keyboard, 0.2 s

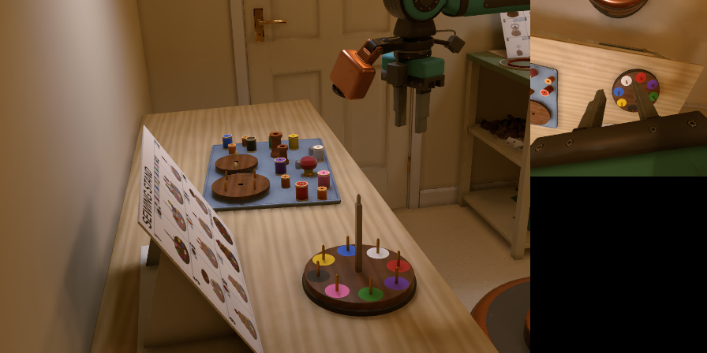R 243 340 1017, 1 100 -1, 50 -1 -87, 42. Camera 601, -2 39 92, 100 6 0

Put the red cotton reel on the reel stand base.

> a26 f19 w31
